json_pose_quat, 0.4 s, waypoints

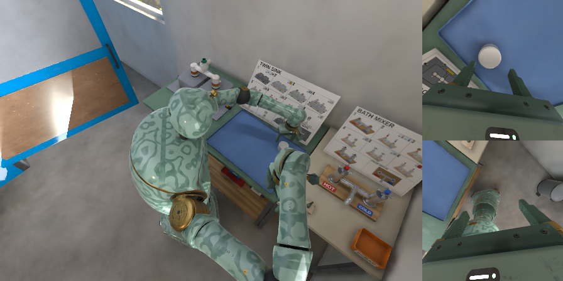R 366 -190 380, 0 0 -100, 0 -100 0, 110. L 608 206 88, -2 0 -100, -100 10 2, 72. Base. Camera 141 -413 1067, 4 56 -83, 99 -10 -3
{"right": {"position": [0.366, -0.190, 0.380], "rotation": [0.000, 1.000, 0.000, 0.000], "gripper": 0.110}, "left": {"position": [0.608, 0.206, 0.088], "rotation": [0.006, 0.672, -0.740, -0.007], "gripper": 0.072}, "base": [0.000, 0.000, 0.000]}

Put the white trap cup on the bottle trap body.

{"right": {"position": [0.366, -0.189, 0.380]}, "left": {"position": [0.618, 0.195, 0.084], "rotation": [0.000, 0.673, -0.740, 0.000]}}
